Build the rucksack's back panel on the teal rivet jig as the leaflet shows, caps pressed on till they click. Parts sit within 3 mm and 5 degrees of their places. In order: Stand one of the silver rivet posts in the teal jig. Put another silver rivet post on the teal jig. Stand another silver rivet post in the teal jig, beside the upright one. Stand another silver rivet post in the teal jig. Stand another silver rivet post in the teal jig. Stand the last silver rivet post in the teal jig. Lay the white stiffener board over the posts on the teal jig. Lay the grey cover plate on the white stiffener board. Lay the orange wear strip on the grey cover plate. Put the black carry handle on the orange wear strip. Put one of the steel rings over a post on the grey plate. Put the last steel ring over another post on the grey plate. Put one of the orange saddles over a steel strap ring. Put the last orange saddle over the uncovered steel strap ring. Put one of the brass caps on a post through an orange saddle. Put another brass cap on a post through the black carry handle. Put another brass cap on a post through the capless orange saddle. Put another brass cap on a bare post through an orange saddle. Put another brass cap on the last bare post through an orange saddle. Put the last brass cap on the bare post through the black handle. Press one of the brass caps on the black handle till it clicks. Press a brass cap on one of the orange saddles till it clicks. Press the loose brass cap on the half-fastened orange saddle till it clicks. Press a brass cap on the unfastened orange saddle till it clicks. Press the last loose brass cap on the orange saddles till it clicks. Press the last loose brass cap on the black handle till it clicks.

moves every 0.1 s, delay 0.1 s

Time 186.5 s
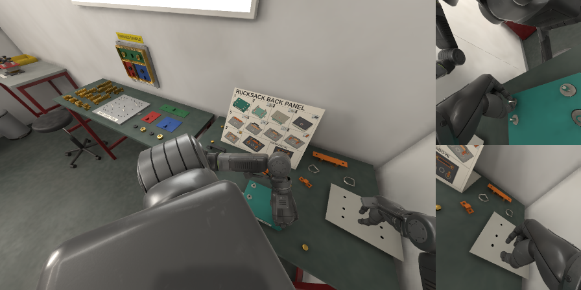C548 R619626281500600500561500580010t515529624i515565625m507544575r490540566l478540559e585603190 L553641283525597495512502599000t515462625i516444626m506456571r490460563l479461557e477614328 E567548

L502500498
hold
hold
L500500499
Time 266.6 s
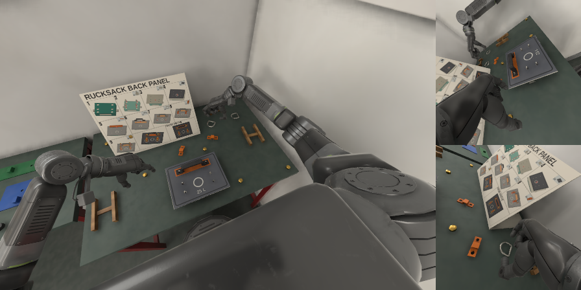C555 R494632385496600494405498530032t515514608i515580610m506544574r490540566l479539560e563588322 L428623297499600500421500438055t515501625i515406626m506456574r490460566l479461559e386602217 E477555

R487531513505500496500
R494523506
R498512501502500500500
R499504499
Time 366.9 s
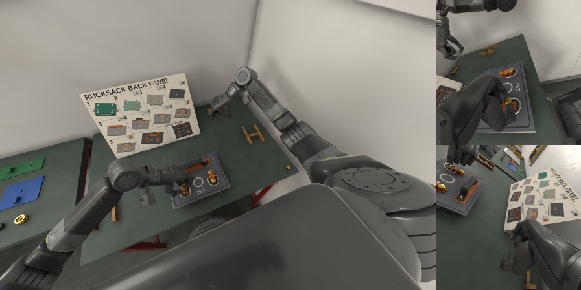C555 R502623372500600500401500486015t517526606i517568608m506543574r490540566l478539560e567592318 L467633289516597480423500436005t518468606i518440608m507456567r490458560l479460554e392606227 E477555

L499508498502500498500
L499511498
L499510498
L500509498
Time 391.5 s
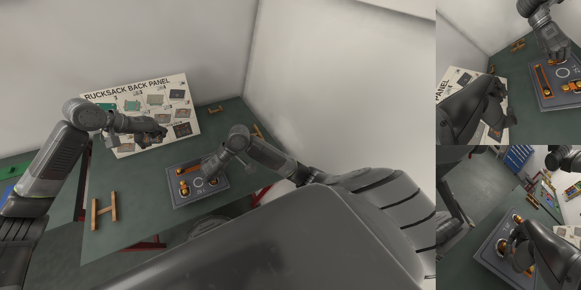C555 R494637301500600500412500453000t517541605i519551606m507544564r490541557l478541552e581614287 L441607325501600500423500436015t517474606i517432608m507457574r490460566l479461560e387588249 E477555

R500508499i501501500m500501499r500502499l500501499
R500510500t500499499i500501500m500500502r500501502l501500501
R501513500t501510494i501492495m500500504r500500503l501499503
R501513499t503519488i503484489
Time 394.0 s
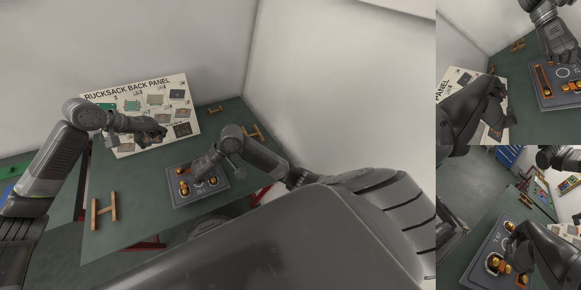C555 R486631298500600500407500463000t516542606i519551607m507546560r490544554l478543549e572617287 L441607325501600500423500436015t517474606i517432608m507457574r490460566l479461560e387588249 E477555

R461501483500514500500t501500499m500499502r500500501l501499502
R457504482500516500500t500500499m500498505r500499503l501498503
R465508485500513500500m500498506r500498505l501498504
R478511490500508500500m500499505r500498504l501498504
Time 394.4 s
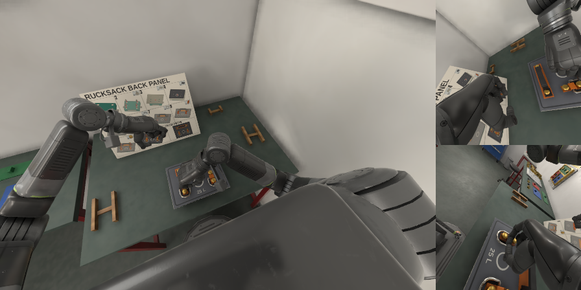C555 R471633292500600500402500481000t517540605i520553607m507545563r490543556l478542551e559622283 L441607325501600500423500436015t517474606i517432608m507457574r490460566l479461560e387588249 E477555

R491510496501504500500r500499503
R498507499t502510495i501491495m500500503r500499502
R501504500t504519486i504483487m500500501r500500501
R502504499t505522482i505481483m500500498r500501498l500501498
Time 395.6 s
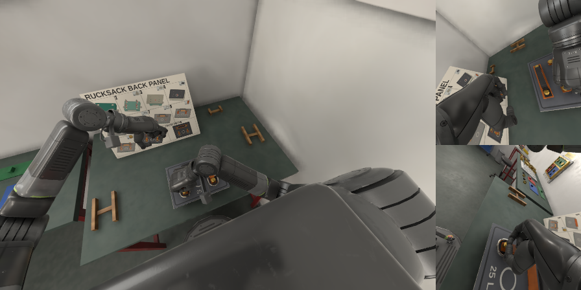C555 R466639291498600500401498486000t517541603i520551604m507545562r490543556l478542550e558623279 L441607325500600500423500436015t517474606i517432608m507457574r490460566l479461560e387588250 E477555

Rt505526483m500500501
R502509500i505478484
R502503500
R501497500
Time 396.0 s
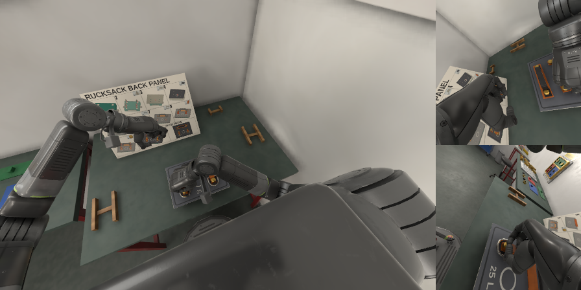C555 R467638291499600500401499486000t517542604i520552606m507545563r490543556l478542550e558623280 L441607325500600500423500436015t517474606i517432608m507457574r490460566l479461560e387588250 E477555

R501491500t506526481i506477482l500500501
R500486502500501500500i506476480
R499486505500503500500t505524481i505478481
R499491504t505520485i505481485l501500500
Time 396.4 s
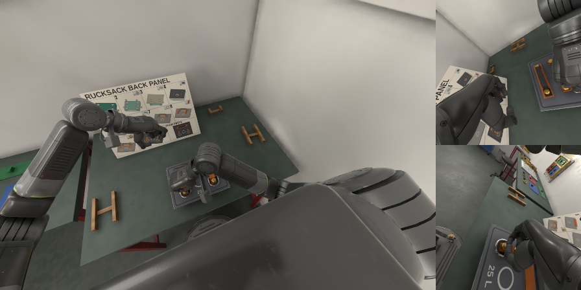C555 R467635291500600500401500487000t517543606i519552608m507545563r489543556l477542551e556623281 L441607325501600500423500436015t517474606i517432608m507457574r490460566l479461560e387588249 E477555

Rt504520485m500500501r500500501l501499501
hold
Rt504519485i504482486m500500499r500500499l500500499
Rt504515488i504485489m500501497r500501498l500501498
Rt503512491i503489492
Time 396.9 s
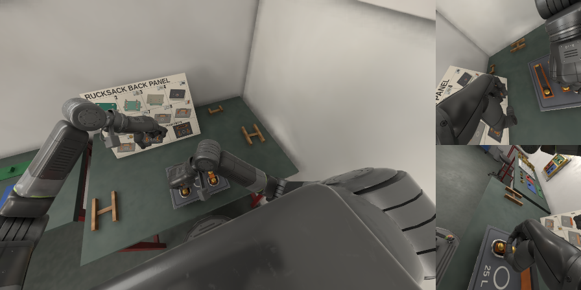C555 R467634292500600500401500489000t517543606i519551608m507545563r490543557l478541551e556623282 L441607325501600500423500436015t517474606i517432608m507457574r490460566l479461560e387588249 E477555

R501499500t502509493i502492494m500501497r500501498l500501498
R500497502500501500500t502505495i502495496r500501498
R498495505500503500500t501500498i501500499m500501498r500501498l500501499
R495498513500508501500t501499499i501501500m500499502r500500501l501499502
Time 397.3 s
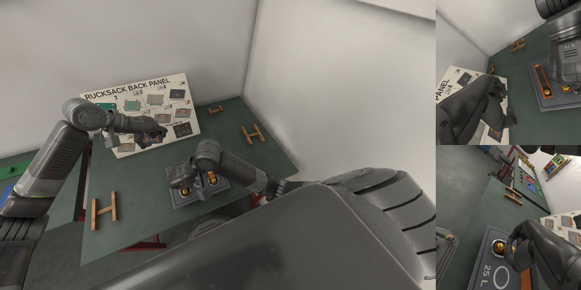C555 R467633292500600500401500490000t517542606i521551607m507546559r490544554l477543549e555623282 L441607325501600500423500436015t517474606i517432608m507457574r490460566l479461560e387588249 E477555

R493502520500512501500m500498505r500499503l501498504
R494507518500510500500m499498506r500498505l501498504
R497508510500506500500m499499505r500498504l501499503
R499507503t501510494i501491494m500499504r500499503l501499503
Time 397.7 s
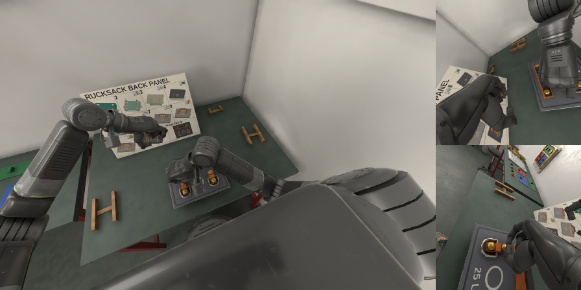C555 R464635299500600500400500503000t517540605i521553607m506544564r490542558l478541552e553623282 L441607325501600500423500436015t517474606i517432608m507457574r490460566l479461560e387588249 E477555

R500506500t503519486i503483486m500500502r500500501l501500501
R501505499t504522483i505481483m500501498r500501498l500501498
R501505499t504517487i505485488m500500497l500501498
R501506500t503513491i504489492m500500497r500501497l500501498
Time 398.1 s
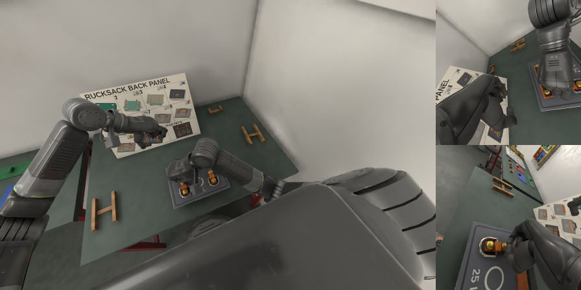C555 R464637299500600500400500504000t517542605i519552606m506545565r490542558l478541553e554623281 L441607325501600500423500436015t517474606i517432608m507457574r490460566l479461560e387588249 E477555

R501508500t502508494i502492495m500500497r500501498l500501498
R501510500t501504497i502497498r500501498
R502513500500500499500t503513491i504489493m500501498r499501498
R502513500t504522484i505481486m500501500r499500500
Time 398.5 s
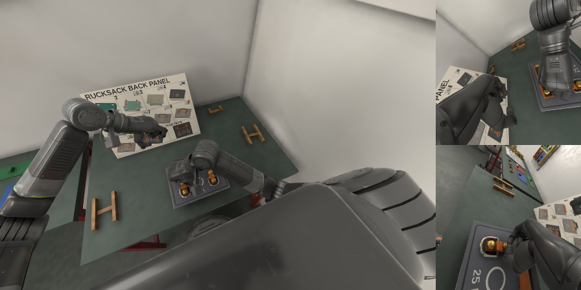C555 R463639300498600500400498504000t518541603i520552604m506545562r490543556l478542550e555623280 L441607325501600500423500436015t517474606i517432608m507457574r490460566l479461560e387588250 E477555

Rt505524484i505479486
hold
Rt505525484
Ri505478485
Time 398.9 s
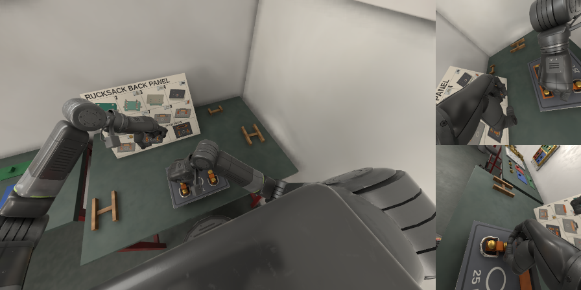C555 R463639300498600500400498504000t517541603i520552604m506545562r489543556l478542550e555623281 L441607325501600500423500436015t517474606i517432608m507457574r490460566l479461560e387588250 E477555

hold
R502509500t505525483
R502503500i505477484
R502496500t505526482i505477483
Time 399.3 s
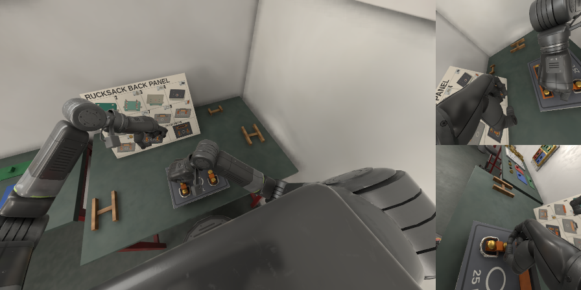C555 R463638300498600500400498504000t517542604i520552606m506545562r489543556l478542550e554623281 L441607325501600500423500436015t517474606i517432608m507457574r490460566l479461560e387588250 E477555

R502491500
R501484502500503500500t506526479i506477480
R499479505500509500500t504520485i504481485m500500501l501499501
R497479509500516500500t504519486i504482486m500499502r500499501e490497510
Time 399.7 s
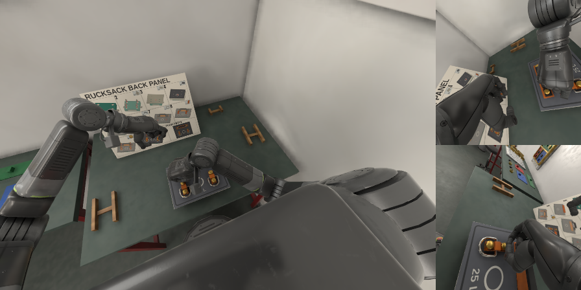C555 R464634300500600500400500507000t517543606i519551608m506545562r489543556l478542550e552623282 L441607325501600500423500436015t517474606i517432608m507457574r490460566l479461560e387588249 E477555

R497486507500513500500t504520485i504481485l501499502e495496510
hold
Rt505521484i505480484
Rt504520484i504481485
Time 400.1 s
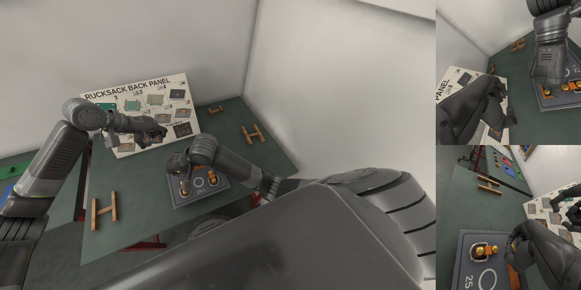C555 R463630302500600500402500520000t517543606i519551608m506544564r489542557l478541552e551622284 L441607325501600500423500436015t517474606i517432608m507457574r490460566l479461560e387588249 E477555

R501499499t504516487i504484488m500501497r500501498l500501498
Rt503513490i503488491
Rt503510492i503490493r500501498
Rt502507494i502493495m500501497r500501498l500501498
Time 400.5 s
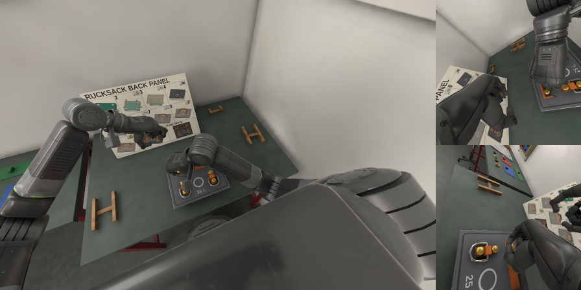C555 R463630302500600500402500520000t517542606i519551607m506545561r490543555l478542550e551622284 L441607325501600500423500436015t517474606i517432608m507457574r490460566l479461560e387588249 E477555

R500498500500502500500t501502497i501498498r500501498
R499495505500508500500t501499499i501501500m500501500r500501499l500501500e500496508
R497492510500516500500i501501500m500499504r500499502l501499502e497495512
R496491515500523500500m500498506r500498504l501498504e494493515
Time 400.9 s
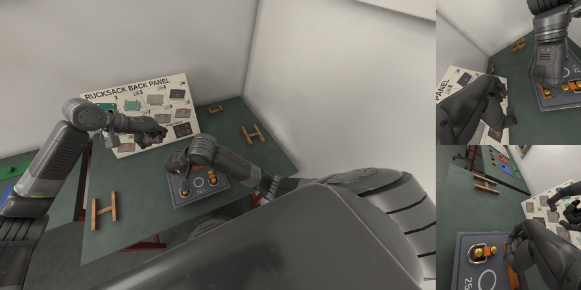C555 R462628304500600500405500531000t517540605i520552607m506546561r490544555l478543550e551621287 L441607325501600500423500436015t517474606i517432608m507457574r490460566l479461560e387588249 E477555

R495493516500527500500m500498506r500498504l501498504e491493515
R494504517501527500500t502510494i502491494m500499504r500499504l501499503e494495511
R495516515501524500500t504519486i504483486r500500502e497498504
R497522509500516500500t504522483i506482484m500501498r500501498l500501499e502501498
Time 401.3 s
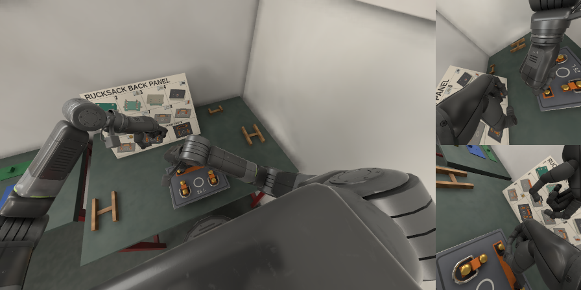C555 R460630311500600500422500562000t517541605i519551606m506544567r490542560l479541554e548619291 L441607325501600500423500436015t517474606i517432608m507457574r490460566l479461560e387588249 E477555

R499521503t503517486i505486488m500500497l500501498 L501498499
R501515500500502500500t502513490i503489492m500500497
R501508499t501508494i502493495m500500497r500501498l500501498
R501504500t501504497i502498498r500501498l500501498
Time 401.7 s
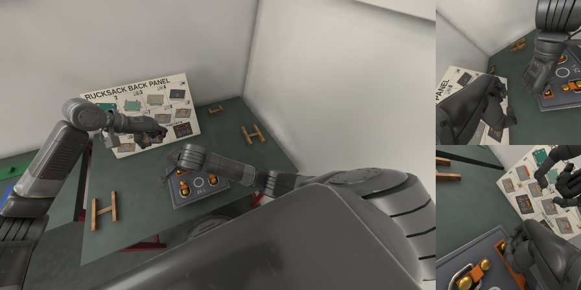C555 R459636312500600500426500567000t517541604i519551606m507544563r490543557l478542551e549620289 L441607325501600500423500436015t517474606i517432608m507457574r490460566l479461560e387588249 E477555

R501505500t500499500i501502501m500501497r500501498
R502507500t500498500i501503502m500501500
R502509499m500500503r500499502l501499502
R502511499t500503498i500497499m500499505r500498504l501498503
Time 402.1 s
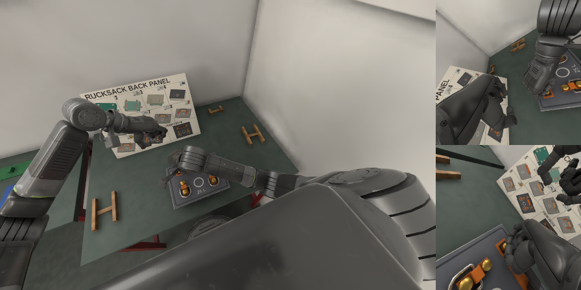C555 R459638312499600500426499567000t518540604i521553605m507545562r490543555l478542550e550620289 L441607325501600500423500436015t517474606i517432608m507457574r490460566l479461560e387588249 E477555

R502514499t502514491i502488492m500499505l501498503
R502514499t504523484i504480485m500500502r500500501
Rt505523486i505479486m500500499r500501499l500501499
R503512499t505523486m500500497r500501498
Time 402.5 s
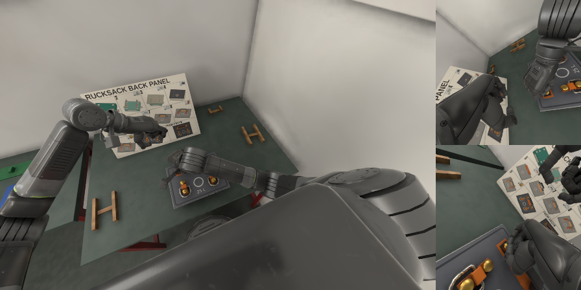C555 R458639313498600501426498567000t517542601i520552604m507544566r490542558l479541553e550620289 L441607325501600500423500436015t517474606i517432608m507457574r490460566l479461560e387588250 E477555

Rt505524486
Ri505478485m500501498r499501498l500500499
R503509500t505520488i505481488m500501500r499500500
R503503500t502504499i501498498m500500502r500499502l500500501
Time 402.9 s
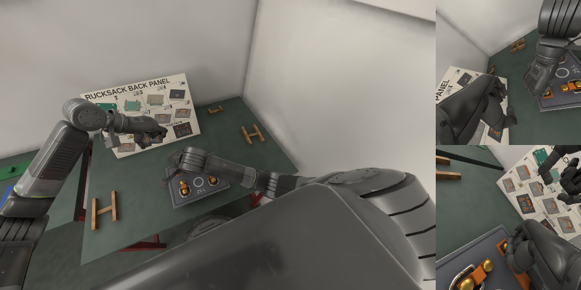C555 R458639313498600501426498567000t517542603i519552605m507545563r490543556l478541551e550620289 L441607325501600500423500436015t517474606i517432608m507457574r490460566l479461560e387588250 E477555

R503497500t499483504i498518502m500500506r500498507l501498506
R502490500t498475503i497526502m500499507r500498508l501498505
R503480503t498475504i496523502m500500506l500499503
R506471507t498482502m500500505r500499503l500500502
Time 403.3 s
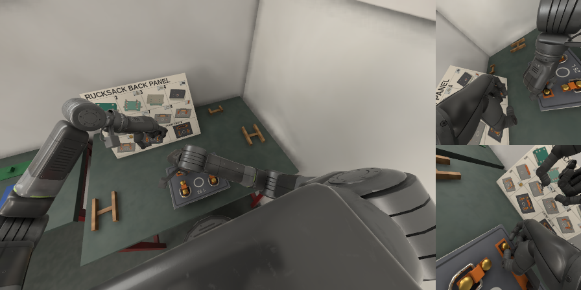C555 R460635312500600500426500567024t515521607i517575608m507544570r490540564l478539557e549620289 L441607325501600500423500436015t517474606i517432608m507457574r490460566l479461560e387588249 E477555

R513466516t500494500m500499504r500500502
R521466528t501499499
R529468538t501502499l501500502
R532471543
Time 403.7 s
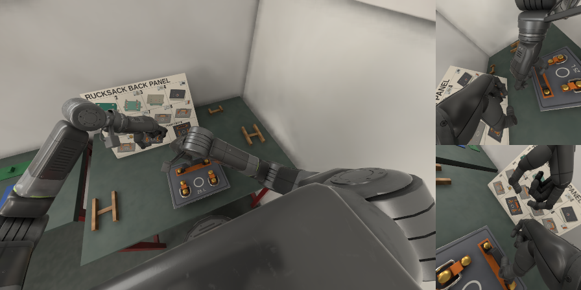C555 R467622323500600500426500567030t516516607i516578607m507543574r490540566l478539558e552615297 L441607325501600500423500436015t517474606i517432608m507457574r490460566l479461560e387588249 E477555

R534475545
R534477546
R534479545
R534480545
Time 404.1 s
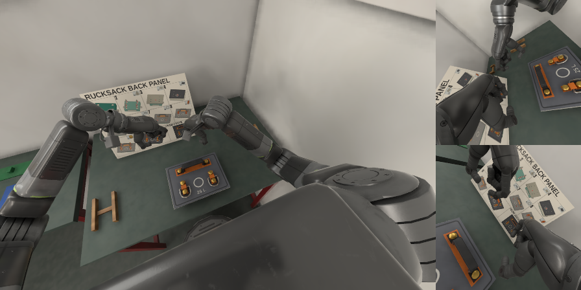C555 R480613341500600500426500567030t516516607i516578607m507543574r490540566l479539559e560608305 L441607325501600500423500436015t517474606i517432608m507457574r490460566l479461560e387588249 E477555

R534482546
R535483547
R534485546
R533487545
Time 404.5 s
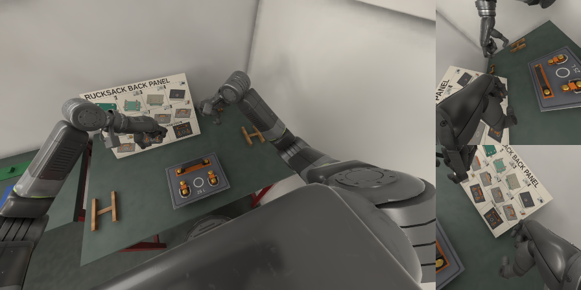C555 R494606360500600500426500567030t516516607i516578607m507543574r490540566l479539559e568601311 L441607325501600500423500436015t517474606i517432608m507457574r490460566l479461560e387588249 E477555

R528494537
R520502526
R511506514
hold
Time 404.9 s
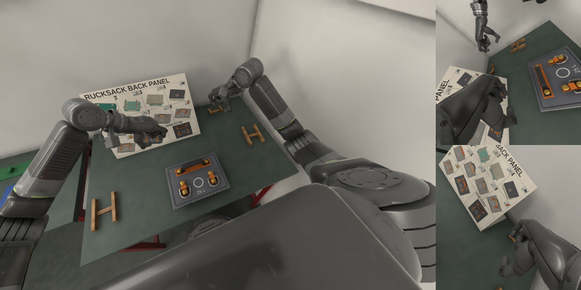C556 R503606372500600499426500567030t516516607i516578607m507543574r490540566l479539559e571597312 L441607325501600500423500436015t517474606i517432608m507457574r490460566l479461560e387588249 E477555

R501500500
hold
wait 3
R499499498
hold
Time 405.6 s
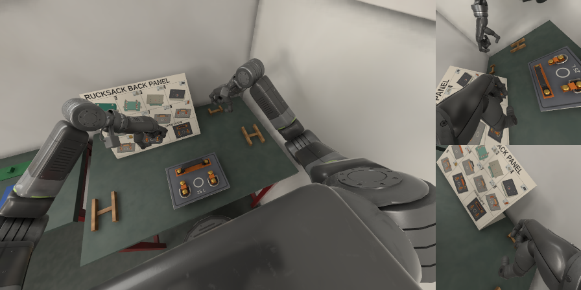C555 R503607372500600500426500567030t516516607i516578607m507543574r490540566l479539559e572597312 L441607325501600500423500436015t517474606i517432608m507457574r490460566l479461560e387588249 E477555

hold
hold
hold
hold
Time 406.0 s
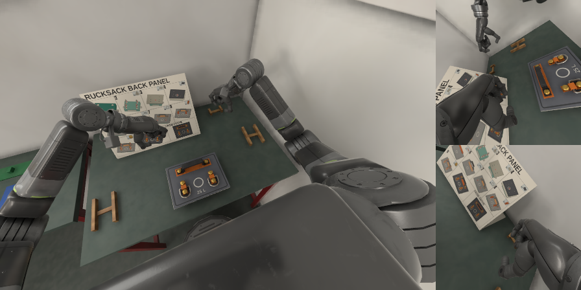C555 R503607372500600500426500567030t516516607i516578607m507543574r490540566l479539559e572597312 L441607325501600500423500436015t517474606i517432608m507457574r490460566l479461560e387588249 E477555

hold
hold
hold
hold
